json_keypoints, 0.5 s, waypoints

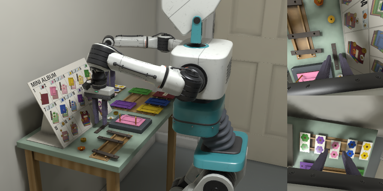R 598 -329 40, 0 0 -100, -8 -100 0, 52. L 472 63 27, 0 0 -100, 100 -9 0, 30. Base. Camera -188 1409 728, 30 -88 -36, -95 -32 0
{"right": {"points": [597.5, -328.9, 160.1, 600.6, -293.1, 40.0, 594.6, -365.2, 40.1]}, "left": {"points": [471.8, 62.9, 146.9, 496.5, 60.5, 26.9, 446.8, 65.0, 26.9]}, "base": [0.0, 0.0, 0.000]}

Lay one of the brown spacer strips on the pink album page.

{"right": {"points": [597.2, -327.7, 160.0, 600.5, -292.3, 39.9, 594.4, -364.3, 40.2]}, "left": {"points": [472.3, 64.7, 120.9, 496.8, 62.3, 0.8, 447.2, 66.8, 0.9]}, "base": [-0.2, 0.0, 0.000]}
